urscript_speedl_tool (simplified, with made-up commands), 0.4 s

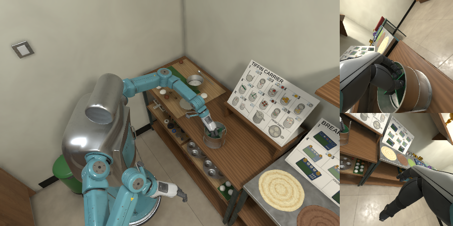R -78 895 324, 0 100 0, 100 0 -5, 96, tips 15 -12 123, 21 106 124, 4 106 125. L 159 1105 777, 19 98 6, -54 6 84, 14, tips 15 -32 125, 24 -62 126, 6 -61 126. Base. Camera 1947, -6 75 65, 100 9 0

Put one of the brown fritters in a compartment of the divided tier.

right: speedl(in_tool([0.000, 0.000, 0.000, 0.00, 0.00, 0.00]), a=5)
right: rq_move(0)
right: set_thumb([0.000, 0.000, 0.000])
right: set_index([0.000, 0.000, 0.000])
right: set_middle([0.000, 0.000, 0.000])
left: speedl(in_tool([-0.030, -0.009, -0.150, 0.00, 0.00, 0.00]), a=5)
left: rq_move(218)
left: set_thumb([0.000, 0.000, 0.000])
left: set_index([0.000, 0.000, 0.000])
left: set_middle([0.000, 0.000, 0.000])
set_base([0.000, 0.000, 0.000])
